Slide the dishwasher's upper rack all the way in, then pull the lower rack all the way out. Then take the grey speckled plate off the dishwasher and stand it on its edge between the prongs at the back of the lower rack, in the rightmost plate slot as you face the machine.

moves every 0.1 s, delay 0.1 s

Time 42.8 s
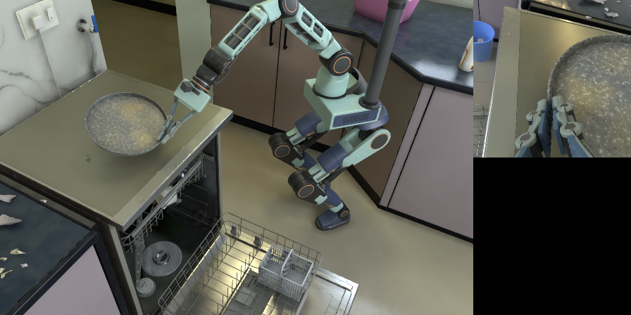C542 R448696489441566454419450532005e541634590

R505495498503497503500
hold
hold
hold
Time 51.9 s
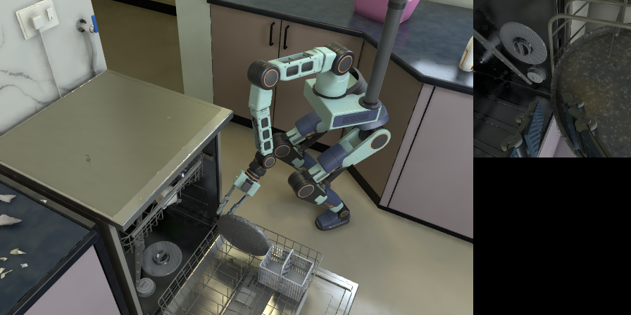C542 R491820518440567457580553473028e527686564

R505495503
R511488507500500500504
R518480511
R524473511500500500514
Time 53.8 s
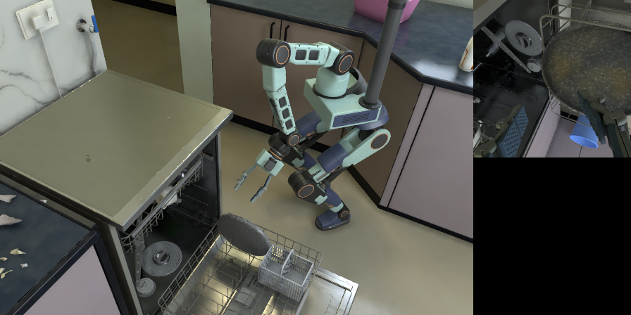C542 R513797524440567457580554472070e534665563

done
